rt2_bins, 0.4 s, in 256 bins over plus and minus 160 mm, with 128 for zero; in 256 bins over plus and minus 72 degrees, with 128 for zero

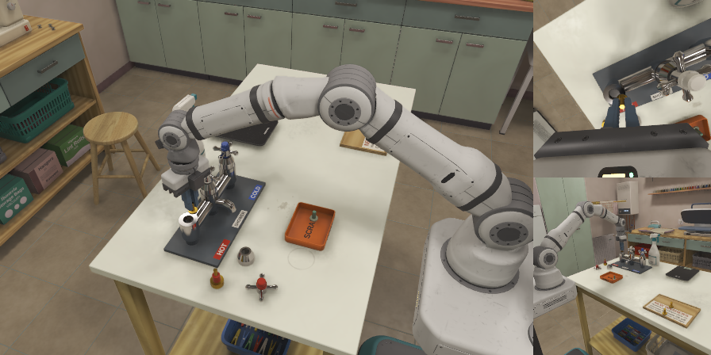R 742 86 142, 0 0 -100, -33 -95 0, 9. Base. Camera 279 728 900, 28 -70 -66, -93 -36 -1

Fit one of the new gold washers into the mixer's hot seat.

0 133 136 121 128 128 131 241 128 128 128
